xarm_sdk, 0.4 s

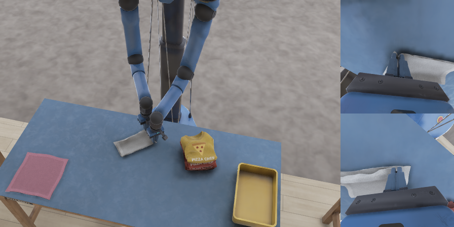R 447 -43 40, 4 -3 -100, -67 74 -5, 4. L 525 29 40, -3 -9 -100, 67 -74 4, 8. Base. Camera 1656 352 1691, -63 -13 -77, -21 98 1
right.set_servo_cartesian([446.6, -43.4, 39.7, -177.2, 0.8, -138.1])
right.set_gripper_position(36)
left.set_servo_cartesian([525.2, 28.9, 40.1, 177.4, 5.0, 41.8])
left.set_gripper_position(75)
base.move(0.0, 0.0, 0.0)

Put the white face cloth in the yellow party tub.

right.set_servo_cartesian([449.0, -46.7, 34.5, -178.6, 0.8, -138.3])
right.set_gripper_position(18)
left.set_servo_cartesian([525.0, 28.9, 31.0, 178.8, 5.0, 42.0])
left.set_gripper_position(47)
base.move(-0.1, -0.1, 0.0)
